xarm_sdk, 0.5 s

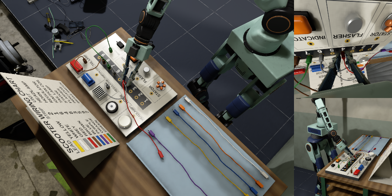R 560 -194 58, 59 30 -75, -45 89 0, 20. Base. Camera 729 269 945, -21 -35 -91, -87 50 1
arm.set_servo_cartesian([560.4, -193.9, 58.0, 179.9, 41.0, -153.3])
arm.set_gripper_position(124)
base.move(0.0, 0.0, 0.0)

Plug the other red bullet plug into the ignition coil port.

arm.set_servo_cartesian([541.9, -197.8, 96.8, 179.8, 41.0, -153.4])
arm.set_gripper_position(149)
